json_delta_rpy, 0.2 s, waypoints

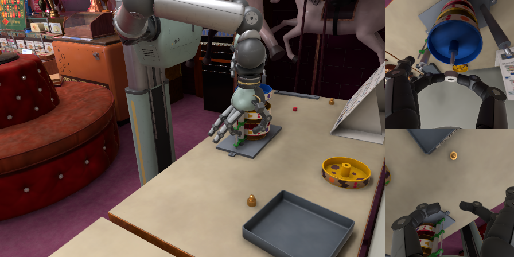R 594 -344 975, -2 -1 -100, -65 -76 2, 34, tips 0 -26 129, 23 102 129, 0 25 130, -23 102 129. L 471 -44 1077, 41 -30 -86, 49 87 -7, 20, tips 0 22 129, 23 -75 146, 0 -16 130, -23 -75 146. Base. Camera 942 -1075 1385, -54 73 -43, 82 57 -6

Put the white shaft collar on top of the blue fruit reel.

{"right": {"position": {"x": 0.0, "y": 0.3, "z": 0.4}, "rotation": {"roll": -0.1, "pitch": 0.0, "yaw": 0.0}, "thumb": {"thumb_x": 0.0, "thumb_y": 0.1, "thumb_z": 0.1}, "index": {"index_x": 0.0, "index_y": -0.1, "index_z": 0.2}, "middle": {"middle_x": 0.0, "middle_y": 0.1, "middle_z": 0.3}, "ring": {"ring_x": 0.0, "ring_y": 0.1, "ring_z": -0.1}}, "left": {"position": {"x": -0.6, "y": -0.2, "z": -7.9}, "rotation": {"roll": -0.2, "pitch": 0.4, "yaw": 0.0}, "grip": 0.04, "thumb": {"thumb_x": 0.0, "thumb_y": -9.1, "thumb_z": -5.0}, "index": {"index_x": 0.0, "index_y": -1.0, "index_z": 0.0}, "middle": {"middle_x": 0.0, "middle_y": 13.0, "middle_z": -5.1}, "ring": {"ring_x": 0.0, "ring_y": -1.0, "ring_z": 0.0}}, "base": {"forward": 0.1, "left": 0.0, "turn_left": 0.0}}
